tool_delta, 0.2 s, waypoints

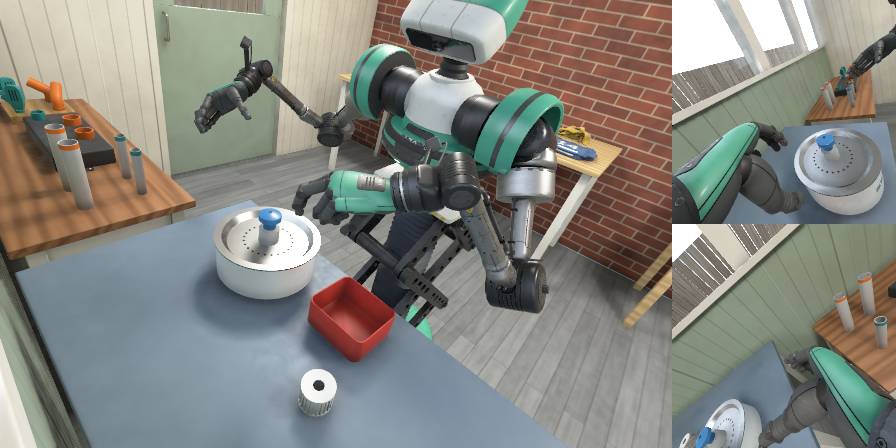R -232 317 874, 27 38 -88, -95 23 -20, 96, tips 15 -12 123, 21 106 124, 4 106 125, -13 107 122, -28 104 102. L 34 319 493, -36 89 26, 92 38 -2, 70, tips 15 -5 124, 24 -90 126, 6 -89 125, -10 -40 66, -21 -39 60. Camera 533, 9 55 83, 99 -16 0

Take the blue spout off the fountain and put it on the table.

R500500500 L513487512495492515499t500500500i500501500m500500500r500500500l500500500
